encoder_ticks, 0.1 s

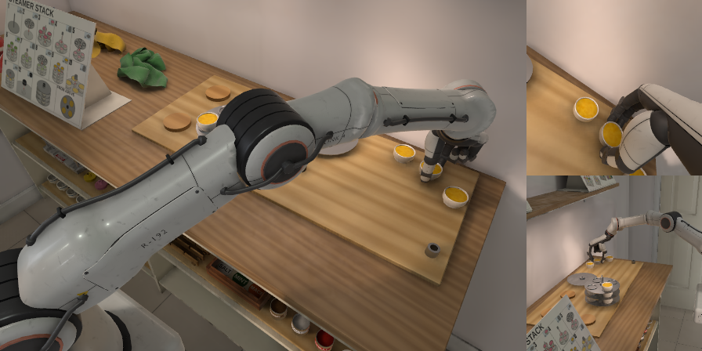R joints 28 61 46 10 46 -48, 846 -335 887, 1 0 -100, 100 -8 1, 46, tips 21 32 177, 34 99 178, 9 99 178, -14 57 90, -30 56 81. Torso joints 505. Base. Camera 55 -348 1514, 60 39 -70, 55 -83 1
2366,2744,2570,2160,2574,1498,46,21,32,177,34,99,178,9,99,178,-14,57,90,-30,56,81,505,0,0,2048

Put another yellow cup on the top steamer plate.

2366,2741,2568,2157,2579,1499,31,22,48,174,33,90,176,9,91,175,-14,57,86,-29,57,77,505,0,0,2048
